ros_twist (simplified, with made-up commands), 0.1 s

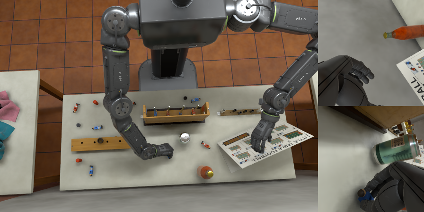R 507 -61 659, 37 17 -91, -42 91 0, 10, tips 12 27 104, 18 49 106, 3 50 105, -10 43 102, -23 45 92. L 502 319 987, 66 38 -65, -50 87 0, 50, tips 12 -8 104, 18 -71 106, 4 -70 105, -10 -71 102, -23 -73 92. Base. Camera 527 -97 1946, -21 1 -98, 6 100 0

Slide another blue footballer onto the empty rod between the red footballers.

right_twist: {linear: {x: 0.000, y: 0.000, z: 0.000}, angular: {x: 0.00, y: 0.00, z: 0.00}}
right_gripper: {position: 0.000}
right_thumb: {thumb_x: -0.003, thumb_y: -0.012, thumb_z: 0.008}
right_index: {index_x: 0.000, index_y: 0.000, index_z: 0.000}
right_middle: {middle_x: 0.000, middle_y: 0.000, middle_z: 0.000}
right_ring: {ring_x: 0.000, ring_y: 0.000, ring_z: 0.000}
right_little: {little_x: 0.000, little_y: 0.000, little_z: 0.000}
left_twist: {linear: {x: 0.000, y: 0.000, z: 0.000}, angular: {x: 0.00, y: 0.00, z: 0.00}}
left_gripper: {position: 0.050}
left_thumb: {thumb_x: 0.000, thumb_y: 0.000, thumb_z: 0.000}
left_index: {index_x: 0.000, index_y: 0.000, index_z: 0.000}
left_middle: {middle_x: 0.000, middle_y: 0.000, middle_z: 0.000}
left_ring: {ring_x: 0.000, ring_y: 0.000, ring_z: 0.000}
left_little: {little_x: 0.000, little_y: 0.000, little_z: 0.000}
cmd_vel: {linear: {x: 0.000, y: 0.000}, angular: {z: 0.00}}
